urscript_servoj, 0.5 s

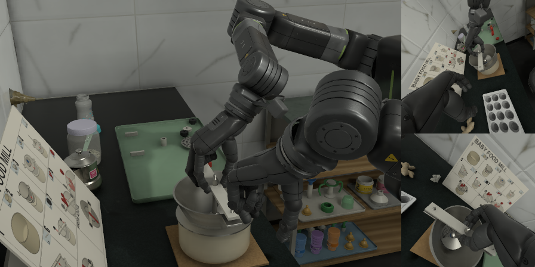R joints 112 16 -103 96 71 -73 84, 521 19 148, -3 1 -100, 100 4 -3, 20, tips 16 29 124, 24 64 125, 7 64 125, -10 43 56, -22 42 51. L joints 95 55 -68 84 110 -81 -34, 521 263 225, 0 -1 -100, -42 91 -1, 44, tips 15 -18 124, 24 -77 125, 7 -76 126, -10 -40 66, -22 -39 60. Torso joints 258. Base. Camera 739 738 589, -23 -88 -41, -97 26 -1
servoj([1.9594, 0.2719, -1.8012, 1.6826, 1.2371, -1.2691, 1.4683]) # right
rq_move(201) # right
set_thumb([0.016, 0.029, 0.124]) # right
set_index([0.024, 0.064, 0.125]) # right
set_middle([0.007, 0.064, 0.125]) # right
set_ring([-0.010, 0.043, 0.056]) # right
set_little([-0.022, 0.042, 0.051]) # right
servoj([1.6584, 0.9620, -1.1954, 1.4667, 1.9130, -1.4171, -0.5851]) # left
rq_move(139) # left
set_thumb([0.015, -0.018, 0.124]) # left
set_index([0.024, -0.077, 0.125]) # left
set_middle([0.007, -0.076, 0.126]) # left
set_ring([-0.010, -0.040, 0.066]) # left
set_little([-0.022, -0.039, 0.060]) # left
set_torso([0.258])
set_base([0.000, 0.000, 0.0000])

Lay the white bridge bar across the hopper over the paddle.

servoj([1.9470, 0.2707, -1.8077, 1.6856, 1.2207, -1.2629, 1.4786]) # right
rq_move(208) # right
set_thumb([0.017, 0.029, 0.124]) # right
set_index([0.024, 0.063, 0.125]) # right
set_middle([0.007, 0.063, 0.125]) # right
set_little([-0.021, 0.041, 0.052]) # right
rq_move(140) # left
set_index([0.023, -0.076, 0.125]) # left
set_little([-0.021, -0.039, 0.060]) # left
set_base([0.000, 0.000, -0.0002])
